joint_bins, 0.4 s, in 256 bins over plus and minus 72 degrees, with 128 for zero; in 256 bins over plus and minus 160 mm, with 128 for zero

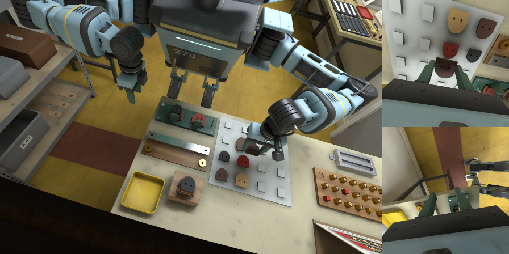R joints 133 46 -90 132 -79 91 -4, 374 -167 110, 0 0 -100, -100 0 0, 46. L joints 123 63 -86 122 93 -94 58, 437 293 79, -1 1 -100, 0 -100 -1, 50. Torso joints 334. Base. Camera 794 61 650, -55 0 -84, -23 96 15

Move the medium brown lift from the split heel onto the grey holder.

130 128 129 128 130 129 128 106 128 136 118 114 123 137 106 99 123 128 128 128
